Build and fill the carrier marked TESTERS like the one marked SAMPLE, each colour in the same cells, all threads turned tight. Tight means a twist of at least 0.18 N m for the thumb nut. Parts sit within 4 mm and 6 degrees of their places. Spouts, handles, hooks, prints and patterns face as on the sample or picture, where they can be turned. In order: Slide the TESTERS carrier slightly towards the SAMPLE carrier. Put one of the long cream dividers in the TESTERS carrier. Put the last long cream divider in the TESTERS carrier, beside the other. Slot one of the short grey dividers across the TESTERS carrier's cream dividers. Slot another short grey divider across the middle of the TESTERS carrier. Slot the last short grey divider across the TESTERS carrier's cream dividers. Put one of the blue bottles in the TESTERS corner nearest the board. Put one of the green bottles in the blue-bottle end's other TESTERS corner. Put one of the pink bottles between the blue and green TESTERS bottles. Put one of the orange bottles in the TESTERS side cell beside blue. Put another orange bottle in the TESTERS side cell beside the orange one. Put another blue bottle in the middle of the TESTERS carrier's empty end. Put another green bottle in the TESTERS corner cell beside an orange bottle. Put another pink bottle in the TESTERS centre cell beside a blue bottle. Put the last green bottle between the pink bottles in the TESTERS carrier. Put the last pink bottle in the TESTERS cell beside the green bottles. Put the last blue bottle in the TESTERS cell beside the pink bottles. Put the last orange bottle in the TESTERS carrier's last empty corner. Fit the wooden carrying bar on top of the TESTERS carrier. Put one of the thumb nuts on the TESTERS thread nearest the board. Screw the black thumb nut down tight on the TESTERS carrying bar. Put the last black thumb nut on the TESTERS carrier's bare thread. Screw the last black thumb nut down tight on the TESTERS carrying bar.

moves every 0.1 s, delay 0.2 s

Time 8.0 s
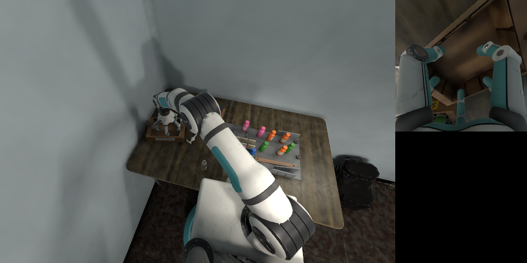C559 R454716391500600500499500600104t500440647i557481647m535548646r464548646l443481647e503594323

R501499501500491501500
R501499501500490501500r501504500l497501500
R502499501500490500500r501505500
R503499501500490500500r501507500l496501500
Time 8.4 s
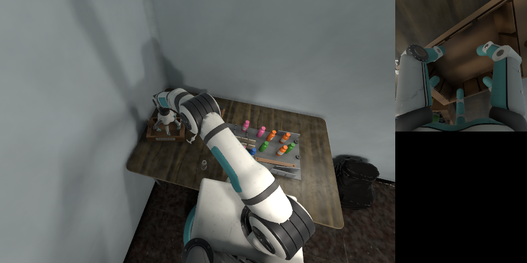C559 R454716391500600500488500599103t500440647i557481647m535548646r464545646l444481647e503594323

R504499500500490501500r501508501l495501500
R505500500500491501500r501509501l494501500
R507500500500492501500l493502500
R509500500500492501500t500496500r501508500
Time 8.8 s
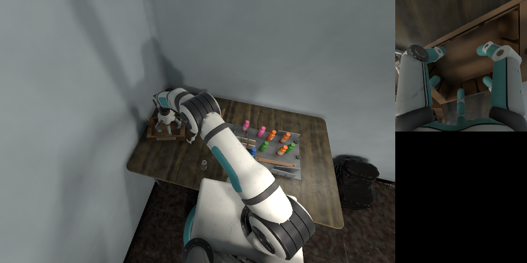C559 R455716391500600500474500597102t500442647i557481647m535548646r465547647l445480647e503593323

R510500499499493501500l492502500
R511500498499494501500t500494500l491502499
R512500498t500493500l490502499
R511500497499497501500t500492500l489501499
